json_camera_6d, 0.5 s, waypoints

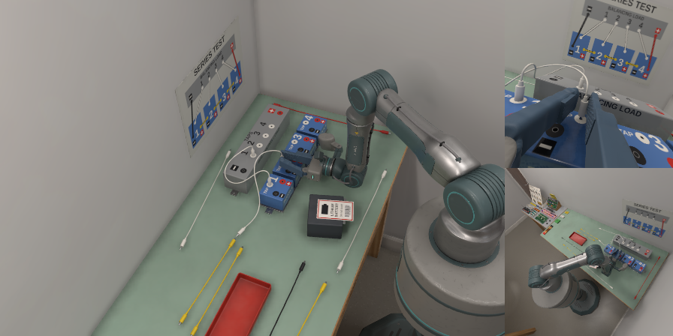R 108 -43 1837, -93 -24 29, 37 -72 59, 18. Camera 1447, -7 -66 -75
{"arm": {"position": [0.108, -0.043, 1.837], "rotation": [-0.064, -0.656, -0.752, 0.371, -0.715, 0.592], "gripper": 0.018}}

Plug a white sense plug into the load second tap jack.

{"arm": {"position": [0.098, -0.049, 1.838], "rotation": [-0.423, -0.703, -0.571, 0.372, -0.710, 0.598], "gripper": 0.018}}
